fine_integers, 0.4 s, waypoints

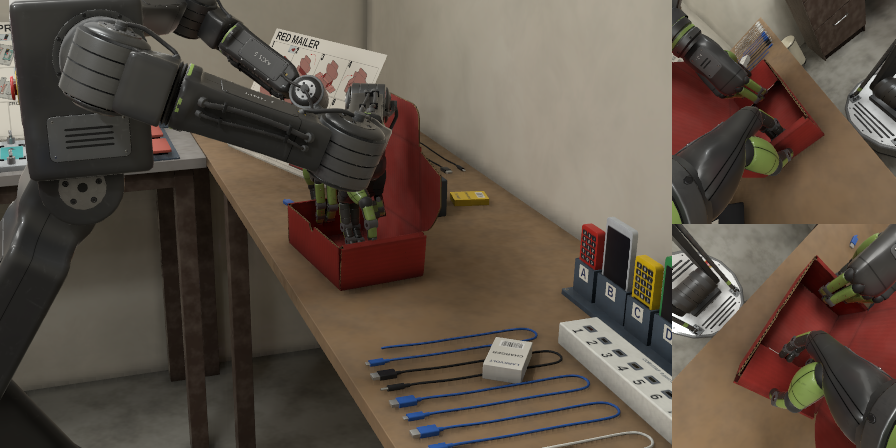R 440 -16 868, 5 -54 -84, -6 84 -54, 52, tips 14 15 123, 23 82 126, 7 82 125, -10 40 64, -21 39 58. L 421 180 845, 0 0 -100, -3 100 0, 3, tips 16 -41 122, 21 -59 124, 5 -58 123, -10 -44 56, -22 -42 51. Base. Camera -50 -1481 1471, 27 90 -35, 96 -29 -1
44006,-1635,86805,-1035,29824,-8772,5203,1419,1495,12303,2348,8162,12564,658,8234,12504,-990,4033,6429,-2110,3910,5831,42095,17970,84460,-494,31370,37,304,1586,-4067,12215,2083,-5935,12397,517,-5807,12295,-1007,-4405,5648,-2200,-4174,5086,0,0,0

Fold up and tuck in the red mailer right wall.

44362,-1750,86670,-1082,29926,-8469,0,1919,5795,11003,2148,5862,12064,558,6134,11904,-984,3997,6028,-1991,4011,5447,42406,17869,84344,-495,31384,21,0,2093,-7434,10155,1995,-4112,11578,501,-4180,11506,-997,-4300,5599,-2155,-4134,5151,2,-19,-5
